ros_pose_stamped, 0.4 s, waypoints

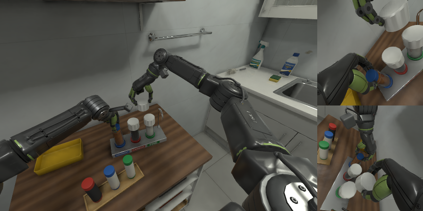R 583 -264 254, 0 -1 -100, 36 93 -1, 51, tips 15 14 124, 24 79 125, 6 80 125, -10 43 56, -22 41 51. L 587 -113 160, -1 0 -100, -92 39 1, 30, tips 15 -24 124, 23 -69 125, 6 -68 125, -10 -40 63, -21 -39 57. Base. Head -32 36. Camera 98 -49 617, 68 -43 -59, -53 -85 0
right_pose: {position: {x: 0.5833, y: -0.2637, z: 0.2545}, orientation: {x: 0.185, y: 0.983, z: -0.007, w: 0.000}}
right_gripper: {position: 0.0507}
right_thumb: {thumb_x: 0.0153, thumb_y: 0.0137, thumb_z: 0.1244}
right_index: {index_x: 0.0237, index_y: 0.0792, index_z: 0.1251}
right_middle: {middle_x: 0.0061, middle_y: 0.0795, middle_z: 0.1254}
right_ring: {ring_x: -0.0102, ring_y: 0.0427, ring_z: 0.0558}
right_little: {little_x: -0.0217, little_y: 0.0415, little_z: 0.0509}
left_pose: {position: {x: 0.5866, y: -0.1132, z: 0.1604}, orientation: {x: 0.552, y: -0.834, z: -0.003, w: 0.002}}
left_gripper: {position: 0.0295}
left_thumb: {thumb_x: 0.0153, thumb_y: -0.0239, thumb_z: 0.1242}
left_index: {index_x: 0.0234, index_y: -0.0686, index_z: 0.1255}
left_middle: {middle_x: 0.0058, middle_y: -0.0682, middle_z: 0.1250}
left_ring: {ring_x: -0.0096, ring_y: -0.0404, ring_z: 0.0628}
left_little: {little_x: -0.0211, little_y: -0.0389, little_z: 0.0568}
base: {forward: 0.0000, left: 0.0000, turn_left: 0.000}
head: {pan: -0.564, tilt: 0.633}

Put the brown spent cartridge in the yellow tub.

right_pose: {position: {x: 0.5831, y: -0.2636, z: 0.2548}, orientation: {x: 0.184, y: 0.983, z: -0.006, w: 0.000}}
right_gripper: {position: 0.0361}
right_thumb: {thumb_x: 0.0159, thumb_y: 0.0367, thumb_z: 0.1204}
right_index: {index_x: 0.0227, index_y: 0.0683, index_z: 0.1238}
right_middle: {middle_x: 0.0064, middle_y: 0.0675, middle_z: 0.1226}
right_ring: {ring_x: -0.0105, ring_y: 0.0421, ring_z: 0.0563}
right_little: {little_x: -0.0210, little_y: 0.0406, little_z: 0.0518}
left_pose: {position: {x: 0.5919, y: -0.1024, z: 0.2858}, orientation: {x: 0.555, y: -0.832, z: 0.003, w: 0.005}}
left_gripper: {position: 0.0147}
left_thumb: {thumb_x: 0.0173, thumb_y: -0.0527, thumb_z: 0.1151}
left_index: {index_x: 0.0217, index_y: -0.0535, index_z: 0.1214}
left_middle: {middle_x: 0.0059, middle_y: -0.0542, middle_z: 0.1200}
left_ring: {ring_x: -0.0095, ring_y: -0.0414, ring_z: 0.0564}
left_little: {little_x: -0.0206, little_y: -0.0400, little_z: 0.0520}
